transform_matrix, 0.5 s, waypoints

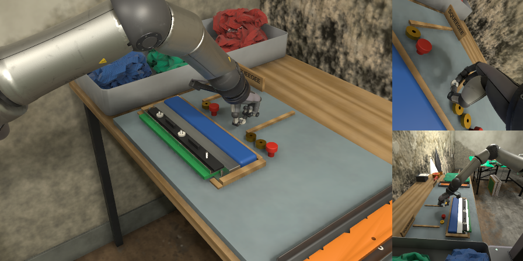R 625 -130 39, 0 -1 -100, 97 26 0, 5, tips 15 26 91, 16 49 91, 6 37 53, -9 36 48. Base. Camera 85 -756 582, 44 69 -57, 83 -55 -3
matrix: -0.257 0.966 0.002 0.625 0.966 0.257 -0.006 -0.130 -0.006 0.001 -1.000 0.039; gripper: 0.005; thumb: 0.015 0.026 0.091; index: 0.016 0.049 0.091; middle: 0.006 0.037 0.053; ring: -0.009 0.036 0.048
base: 0.000 0.000 0.000

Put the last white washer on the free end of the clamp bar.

matrix: -0.257 0.966 0.002 0.625 0.966 0.257 -0.005 -0.130 -0.005 0.000 -1.000 0.044; gripper: 0.000; thumb: 0.015 0.032 0.088; index: 0.016 0.043 0.089
